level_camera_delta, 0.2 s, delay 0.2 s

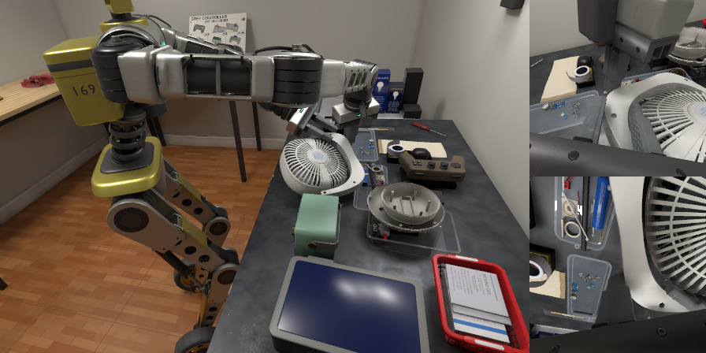R 216 415 762, 3 96 28, -97 10 -24, 0. L 161 402 778, 83 45 -34, -51 32 -80, 31. Base. Camera 1271, -5 57 82, 100 8 0

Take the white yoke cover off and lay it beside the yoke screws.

R500504498499500500500 L502510501500500498490 B500500500
